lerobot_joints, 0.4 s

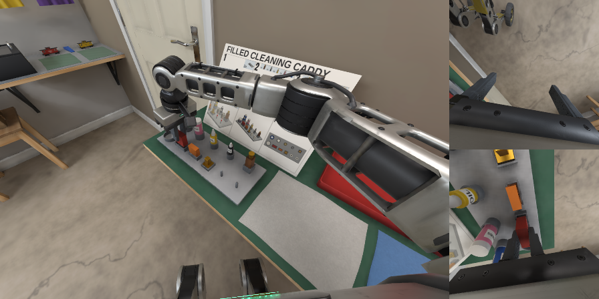R joints 83 -6 -84 59 78 -83 20, 508 110 68, 12 13 -98, -70 72 2, 19. L joints -60 83 88 122 102 -115 27, 273 419 206, 0 0 -100, 0 100 0, 110. Torso joints 343. Base. Head -5 48. Camera 119 -7 415, 67 -6 -74, -9 -100 0
{"right_j1.pos": 83.3, "right_j2.pos": -6.4, "right_j3.pos": -83.8, "right_j4.pos": 58.7, "right_j5.pos": 78.0, "right_j6.pos": -82.5, "right_j7.pos": 20.5, "right_grip.pos": 17, "left_j1.pos": -60.2, "left_j2.pos": 82.5, "left_j3.pos": 88.1, "left_j4.pos": 121.9, "left_j5.pos": 102.2, "left_j6.pos": -115.3, "left_j7.pos": 27.3, "left_grip.pos": 100, "t1.pos": 343.2, "forward.pos": 0.0, "left.pos": 0.0, "turn_left.pos": 0.0, "pan.pos": -4.9, "tilt.pos": 48.0}

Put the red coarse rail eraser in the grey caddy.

{"right_j1.pos": 82.8, "right_j2.pos": -6.5, "right_j3.pos": -84.0, "right_j4.pos": 58.4, "right_j5.pos": 77.7, "right_j6.pos": -82.2, "right_j7.pos": 20.3, "right_grip.pos": 13, "left_j1.pos": -60.2, "left_j2.pos": 82.6, "left_j3.pos": 88.1, "left_j4.pos": 121.9, "left_j5.pos": 102.2, "left_j6.pos": -115.3, "left_j7.pos": 27.3, "left_grip.pos": 100, "t1.pos": 343.2, "forward.pos": 0.0, "left.pos": 0.0, "turn_left.pos": 0.0, "pan.pos": -5.0, "tilt.pos": 48.0}
